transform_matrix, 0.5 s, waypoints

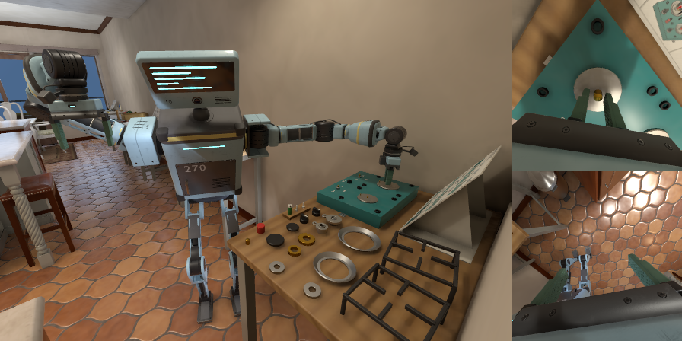R 374 -325 1196, 0 0 -100, 0 -100 0, 110. L 309 791 924, 1 0 -100, 86 -52 1, 27. Base. Camera 1112 23 1343, -92 19 -35, 21 98 -2
right matrix: 1.000 0.000 0.001 0.374 0.000 -1.000 0.000 -0.325 0.001 0.000 -1.000 1.196; gripper: 0.110
left matrix: 0.516 0.856 0.009 0.309 0.856 -0.516 0.004 0.791 0.008 0.005 -1.000 0.924; gripper: 0.027
base: 0.000 0.000 0.000

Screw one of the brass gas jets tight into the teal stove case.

right matrix: 1.000 0.000 0.000 0.374 0.000 -1.000 0.000 -0.325 0.000 0.000 -1.000 1.196
left matrix: -0.564 0.826 -0.001 0.310 0.826 0.564 0.000 0.792 0.001 0.000 -1.000 0.925
